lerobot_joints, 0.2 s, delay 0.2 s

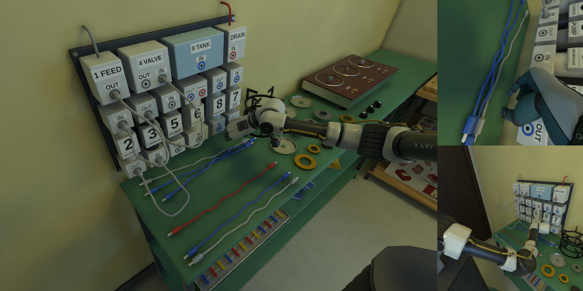R joints 6 52 79 51 -42 -54, 479 -617 856, 25 -54 -80, 85 52 -9, 13, tips 14 27 124, 16 66 126, 7 43 74, -10 40 65, -21 39 59. Torso joints 374. Base. Camera 388 119 1481, 15 -73 -67, -98 -21 1
{"j1.pos": 6.0, "j2.pos": 51.8, "j3.pos": 78.7, "j4.pos": 50.8, "j5.pos": -41.6, "j6.pos": -54.4, "grip.pos": 13, "thumb_x.pos": 14.3, "thumb_y.pos": 27.3, "thumb_z.pos": 123.9, "index_x.pos": 15.9, "index_y.pos": 66.4, "index_z.pos": 125.9, "middle_x.pos": 6.6, "middle_y.pos": 43.4, "middle_z.pos": 74.5, "ring_x.pos": -9.8, "ring_y.pos": 40.0, "ring_z.pos": 64.7, "little_x.pos": -21.5, "little_y.pos": 39.0, "little_z.pos": 58.6, "t1.pos": 374.1, "forward.pos": 0.0, "left.pos": 0.0, "turn_left.pos": 0.0}

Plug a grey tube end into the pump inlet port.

{"j1.pos": 6.6, "j2.pos": 44.0, "j3.pos": 82.0, "j4.pos": 17.2, "j5.pos": -53.7, "j6.pos": -15.9, "grip.pos": 13, "thumb_x.pos": 14.0, "thumb_y.pos": 26.8, "thumb_z.pos": 124.1, "index_x.pos": 15.3, "index_y.pos": 65.9, "index_z.pos": 125.1, "middle_x.pos": 6.5, "middle_y.pos": 43.5, "middle_z.pos": 74.6, "ring_x.pos": -9.8, "ring_y.pos": 40.1, "ring_z.pos": 65.4, "little_x.pos": -21.2, "little_y.pos": 39.1, "little_z.pos": 58.7, "t1.pos": 374.1, "forward.pos": 0.2, "left.pos": -0.1, "turn_left.pos": 0.0}
